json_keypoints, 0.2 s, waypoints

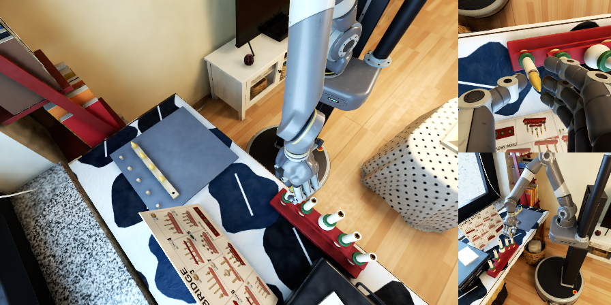R 493 114 186, 4 20 -98, 36 91 20, 22, tips 0 -24 176, 30 21 178, 0 22 178, -30 21 178. Base. Camera 792 99 831, -39 -30 -87, -55 83 -4
{"arm": {"points": [488.2, 90.0, 303.2, 485.2, 94.8, 181.5, 500.5, 133.0, 189.8], "thumb": [0.0, -23.6, 176.0], "index": [30.3, 21.2, 177.7], "middle": [0.0, 21.7, 178.1], "ring": [-30.3, 21.2, 178.0]}, "base": [0.0, 0.0, 0.000]}

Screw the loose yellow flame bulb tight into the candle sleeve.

{"arm": {"points": [487.7, 89.5, 302.8, 502.8, 96.9, 182.3, 482.8, 130.5, 188.3], "thumb": [0.0, -21.0, 176.0], "index": [30.3, 19.9, 177.8], "middle": [0.0, 19.7, 178.0], "ring": [-30.3, 19.2, 178.0]}, "base": [-0.4, 0.0, 0.000]}
